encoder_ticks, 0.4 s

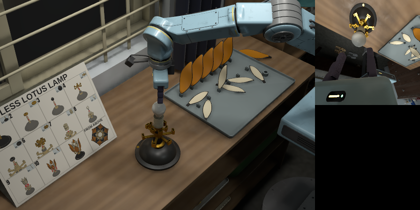R joints -66 53 -37 66 7 83 141, 483 482 284, 0 0 -100, 71 -70 0, 55. Torso joints 532. Base. Camera -198 1240 1139, 50 -55 -67, -73 -68 2
1299,2655,1633,2797,2124,2994,3656,55,532,0,0,2048

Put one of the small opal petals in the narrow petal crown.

1299,2657,1633,2793,2124,2996,3656,55,532,1,32,2048
